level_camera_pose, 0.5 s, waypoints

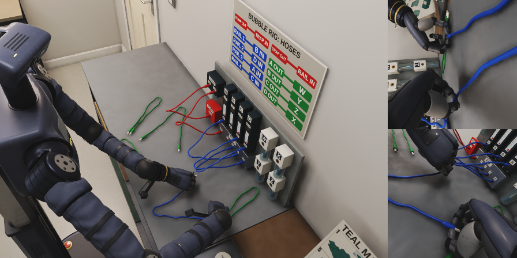R 58 1160 664, -15 99 3, 16 0 99, 0, tips 18 35 106, 19 56 108, 6 44 66, -10 40 59, -21 40 54. L -12 1129 823, 42 68 60, -82 0 57, 0, tips 15 -37 125, 16 -57 126, 7 -45 63, -10 -43 56, -22 -41 51. Base. Camera 1157, 0 71 71, 100 0 0
R515790416485599503516500599000t500500500i500500500m500500500r500500500l500500500 L497782456542568560418500557000t500500500i500500500m500500500r500500500l500500500 B500500500

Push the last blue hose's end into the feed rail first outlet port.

R515783416485599503516500599000t501506498i501494498m500501496r499502498l500501498 Lt504471487i505528486r499500500
